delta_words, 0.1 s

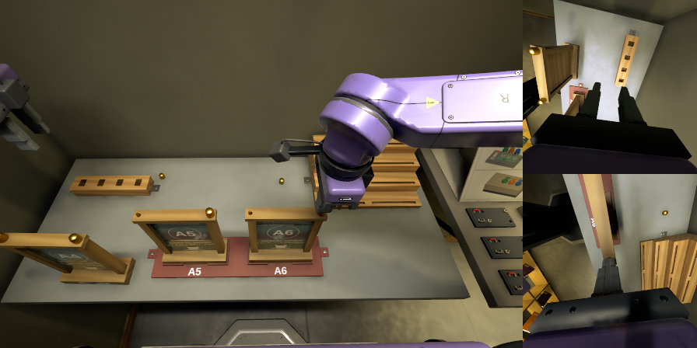R 112 404 221, 0 100 1, -1 -1 100, 0. L -435 354 342, 0 100 1, -1 -1 100, 34. Head -1 54. Camera 656, 0 81 58, 100 0 0

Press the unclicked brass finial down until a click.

R right 2 down 2 away 1 tipaway 0 open 1 L right 1 away 2 tipaway 0
